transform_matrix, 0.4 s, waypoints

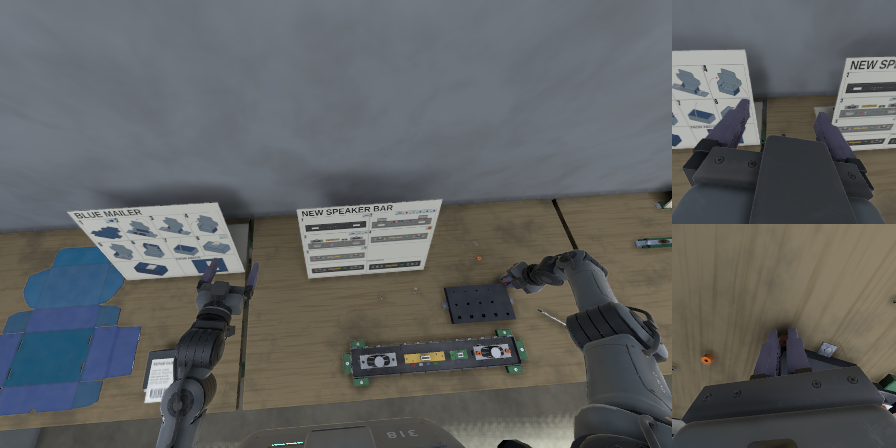R 312 -658 18, 0 0 -100, -86 -50 0, 14. L 371 252 312, 89 -6 -46, -15 -98 -15, 94. Base. Head -4 68. Camera 217 -4 946, 38 -3 -93, -7 -100 0
right matrix: 0.502 -0.865 -0.002 0.312 -0.865 -0.502 0.002 -0.658 -0.003 0.001 -1.000 0.018; gripper: 0.014
left matrix: 0.438 -0.146 0.887 0.371 -0.196 -0.979 -0.064 0.252 0.878 -0.145 -0.457 0.312; gripper: 0.094
base: 0.000 0.000 0.000
head: -0.070 1.185

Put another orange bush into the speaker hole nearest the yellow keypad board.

right matrix: 0.501 -0.865 0.006 0.304 -0.865 -0.501 -0.002 -0.644 0.005 -0.004 -1.000 0.075; gripper: 0.010
left matrix: 0.441 -0.148 0.885 0.371 -0.197 -0.978 -0.065 0.252 0.876 -0.145 -0.461 0.312
